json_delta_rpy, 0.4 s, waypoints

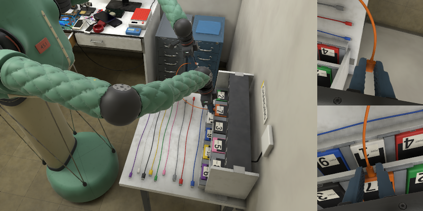R 881 56 123, 31 1 -95, -3 100 0, 21. L 753 291 199, 31 1 -95, -3 100 0, 15. Base. Camera 842 -772 1080, -17 63 -76, 97 23 -3

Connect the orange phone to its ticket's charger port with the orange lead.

{"right": {"position": {"x": -1.8, "y": -1.1, "z": 13.4}, "rotation": {"roll": 0.0, "pitch": 0.1, "yaw": 0.0}}, "left": {"position": {"x": 0.5, "y": 0.0, "z": -0.4}, "grip": 0.00}, "base": {"forward": -0.1, "left": 0.1, "turn_left": 0.0}}
